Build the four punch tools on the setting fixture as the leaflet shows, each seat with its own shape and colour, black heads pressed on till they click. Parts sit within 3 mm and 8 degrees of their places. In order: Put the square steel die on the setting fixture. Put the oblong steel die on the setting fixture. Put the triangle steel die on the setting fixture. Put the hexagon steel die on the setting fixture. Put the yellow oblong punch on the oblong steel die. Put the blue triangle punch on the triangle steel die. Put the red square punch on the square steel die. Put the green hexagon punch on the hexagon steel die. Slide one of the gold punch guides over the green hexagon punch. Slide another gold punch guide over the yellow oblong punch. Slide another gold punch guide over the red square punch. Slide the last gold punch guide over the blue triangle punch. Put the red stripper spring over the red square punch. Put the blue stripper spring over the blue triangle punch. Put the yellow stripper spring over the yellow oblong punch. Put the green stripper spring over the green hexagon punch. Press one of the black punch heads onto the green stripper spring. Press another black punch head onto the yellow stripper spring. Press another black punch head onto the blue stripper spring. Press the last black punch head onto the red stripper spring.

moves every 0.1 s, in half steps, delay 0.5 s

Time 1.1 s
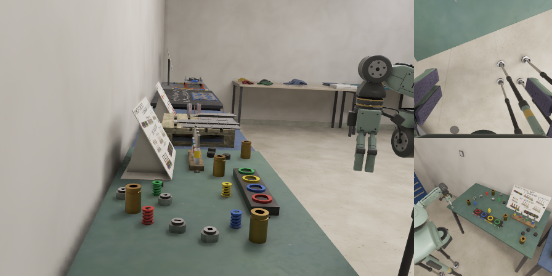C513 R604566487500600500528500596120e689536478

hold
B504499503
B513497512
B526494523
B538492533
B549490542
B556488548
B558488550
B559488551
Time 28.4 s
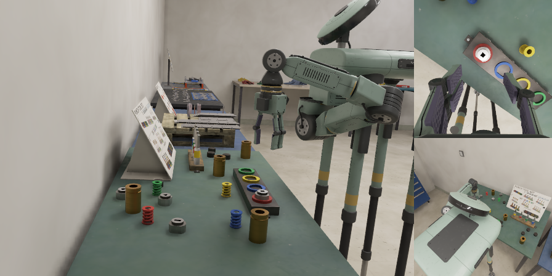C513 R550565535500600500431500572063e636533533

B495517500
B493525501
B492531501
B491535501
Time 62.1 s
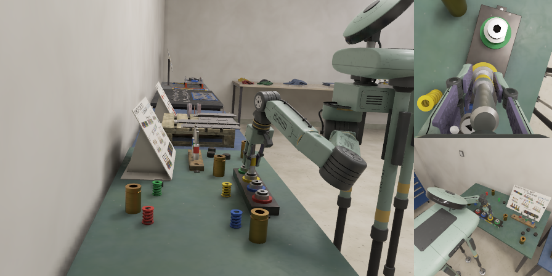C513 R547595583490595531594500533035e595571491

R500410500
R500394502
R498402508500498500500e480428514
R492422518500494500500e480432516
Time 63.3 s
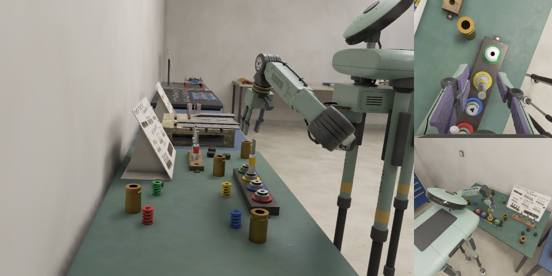C513 R543565592486594530590500543042e584544498

R451516619504458506500e406506627
R453516619504458506500e420508633
R453516617504460506500e440500633
R450518619502458506500e450506641
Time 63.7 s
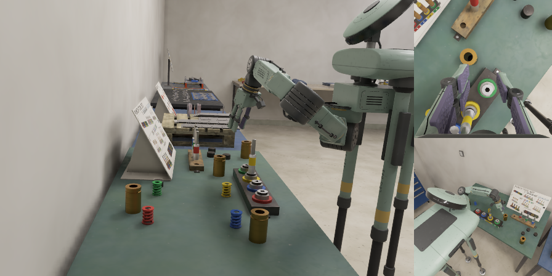C513 R533568617477594526574500567042e565531515

R451518619502458506500e460518646
R455520617502460504500e478512644
R457524607502464506500e494504630
R461528598502466506500e503508620
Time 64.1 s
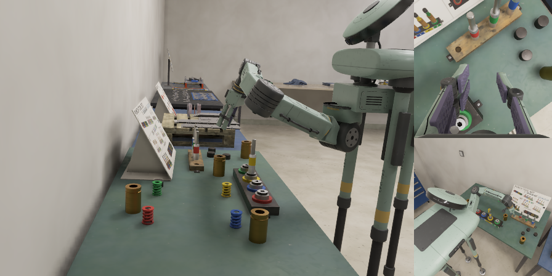C513 R522572643468593519550500587042e544533542

R471532570502476504500e503516586
R481532544502486504500e503514552
R490522520502492504500
hold
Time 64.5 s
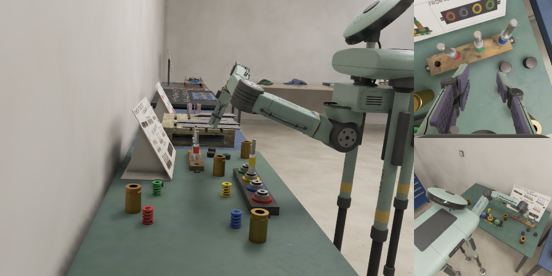C513 R512576669462592508521500598042e536534574

hold
hold
hold
R484518502
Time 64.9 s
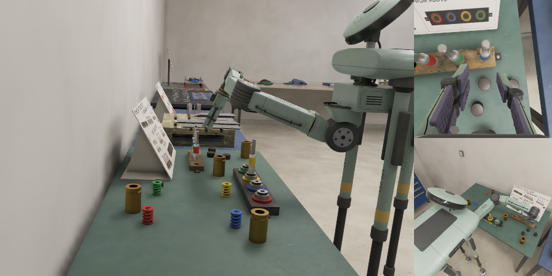C513 R506582685459591501502500600042e537537594

R466538500
R456558499
R454564499
R460568502e492534502
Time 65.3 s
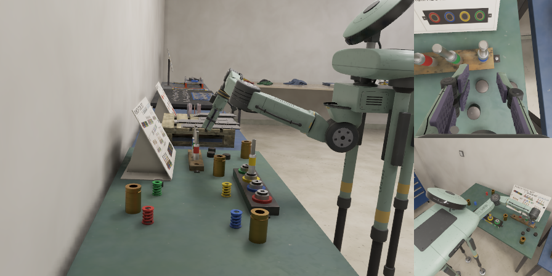C513 R505583685458591501501499600042e537537595

R470560502e494528504
R478548500e496520502
R486532500500500500460e498514500
R492518498500500500460
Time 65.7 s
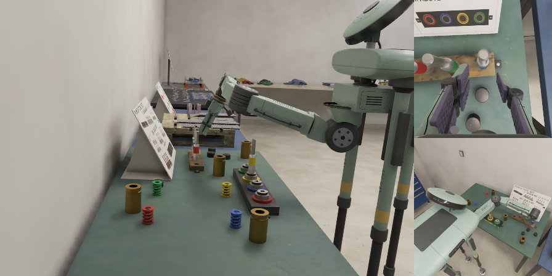C513 R499590685458591501501500600042e535542595

R496506500500502500460
hold
hold
hold
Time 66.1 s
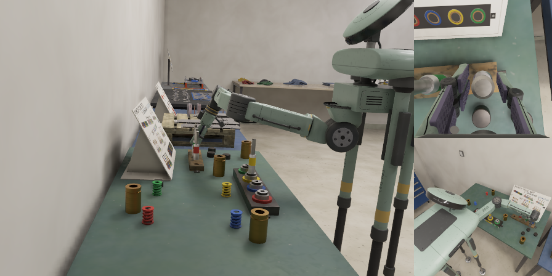C513 R492603686458591501501500600042e534548596

hold
hold
R500486500
R500476500
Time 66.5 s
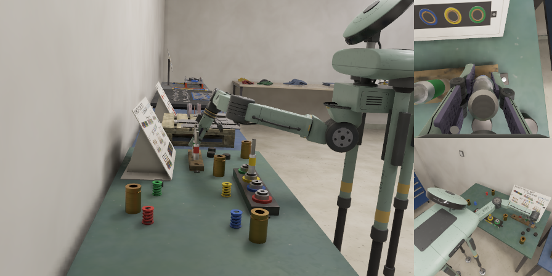C513 R491606686458591501502500600024e534550596

R502472500
R502478500
R500486500
hold
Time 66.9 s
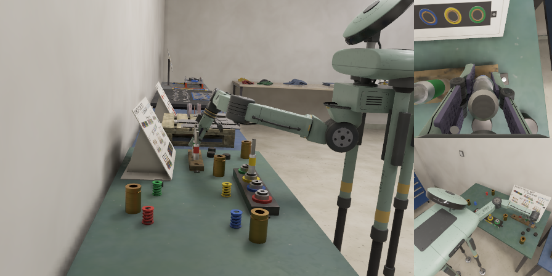C513 R491606686458591501502500600024e534550596

hold
hold
R502472500
R502442498
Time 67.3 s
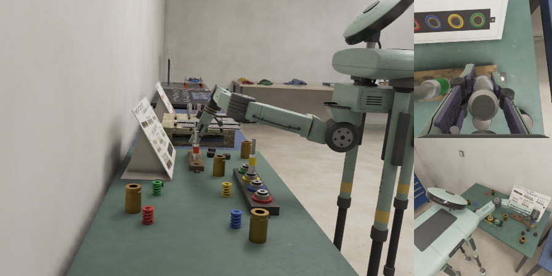C513 R491601686458591501502500600024e534548596

R502412496e512454498
R500396490500504500500e512450496
R500388478500510500500e512448478
R502396464500516500500e508452462
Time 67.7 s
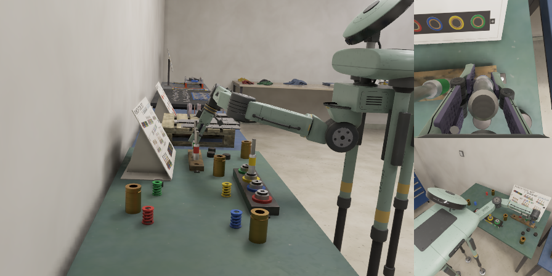C513 R491600685458591501502500600024e534548596

R505420452500524500500e503468440
R507450438500530500500e499482420
R507476416500540500500e497498386
R513492396500550500500e500516364
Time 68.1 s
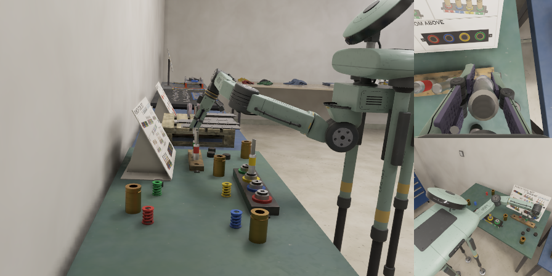C513 R491581684458591502504500600024e536540596

R519500384500556498500e508530352
R525502382498560498500e518542356
R529508386498560498500e526552370
R531516388498558498500e531562382
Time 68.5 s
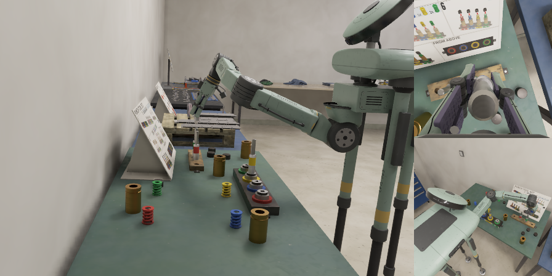C513 R492566672459590511524499597024e537532583

R537522386500560498500e539570388
R541526389500560498500e545570401
R545526393498558498500
R549526395498558498500
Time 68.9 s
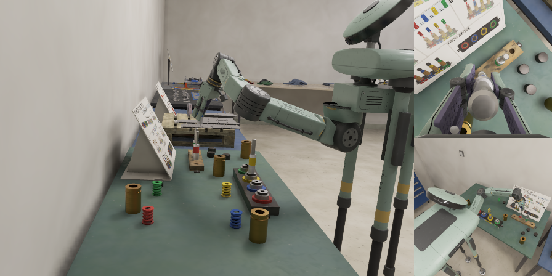C513 R497565647466590527563500578024e539538551

R553528395500560498500
R557528395500562498500e553560447
R563528397498560498500e565528441
R565526403498558498500e577492437
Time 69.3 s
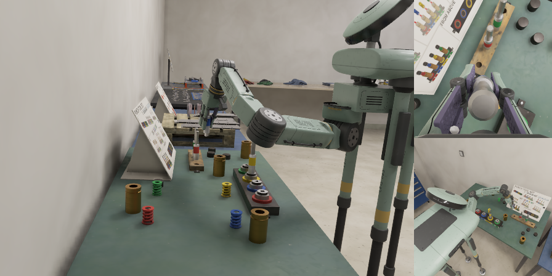C513 R505570622481590539590500543024e548553526

R569528401498560498500e587474437
R571524405500560498500
R577526407500558498500e597446451
R575526411498556498500e611410451
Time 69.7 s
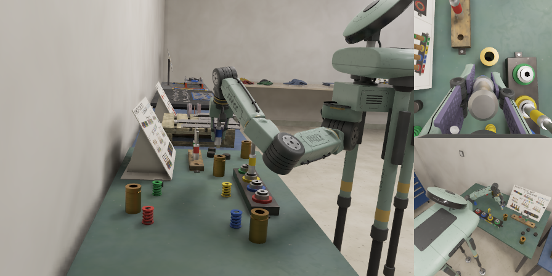C513 R517576599499590543600501500024e559568512

R575524417498552498500e600420467
R565524431500546498500e574458481
R543524455500530498500e548474491
R524524474500516498500e532474496
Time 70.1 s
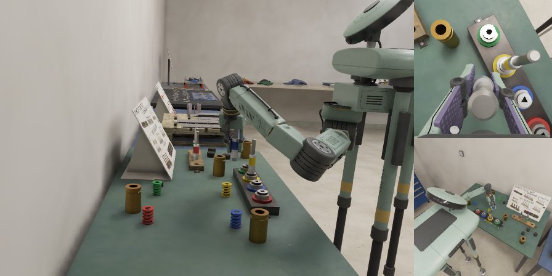C513 R532582578518590539590501456024e576568499

R512518488498508498500e516484498
R504508496e504494500
hold
hold
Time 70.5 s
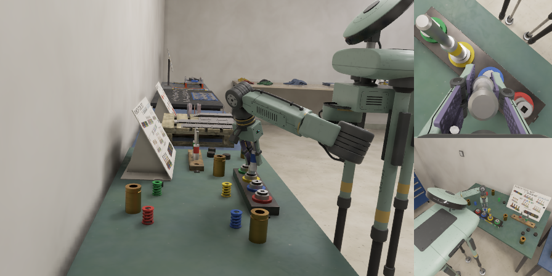C513 R547588562530591529569500428024e598553491

hold
R500500500502508500500
R498504500502514500500
R498510500
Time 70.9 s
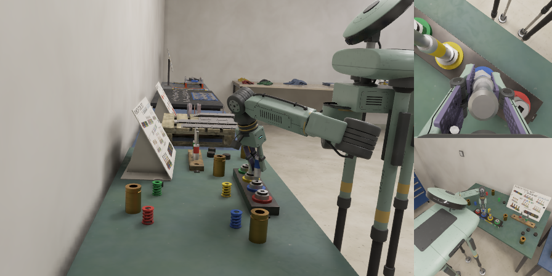C513 R549591559532591527565499424024e602550490

R500514500
R502510500
hold
hold
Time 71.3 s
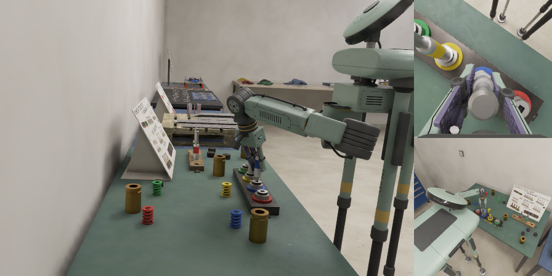C513 R549592559533591526562500422024e601550490

hold
R500506500
R500514500500502500518
R500510500
